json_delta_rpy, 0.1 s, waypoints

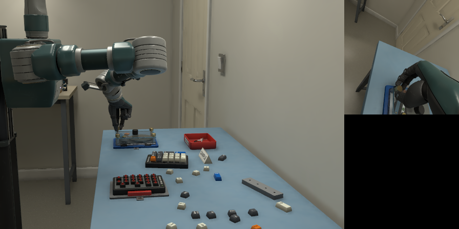R 306 152 909, 1 -1 -100, 40 92 0, 7, tips 15 35 124, 24 57 125, 6 57 125, -11 43 56, -22 42 51. Base. Camera 296 -1285 1246, 15 97 -20, 99 -15 1

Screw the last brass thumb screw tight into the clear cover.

{"arm": {"position": {"x": 0.3, "y": -0.6, "z": -5.1}, "rotation": {"roll": -0.1, "pitch": 0.0, "yaw": 0.0}, "grip": 0.00, "thumb": {"thumb_x": 1.3, "thumb_y": 11.5, "thumb_z": -3.5}, "index": {"index_x": -0.9, "index_y": -6.1, "index_z": -1.5}, "middle": {"middle_x": 0.0, "middle_y": -3.9, "middle_z": -2.1}, "ring": {"ring_x": -0.2, "ring_y": 0.2, "ring_z": -0.2}, "little": {"little_x": 0.7, "little_y": -0.8, "little_z": 0.7}}, "base": {"forward": -0.2, "left": -0.8, "turn_left": 0.0}}
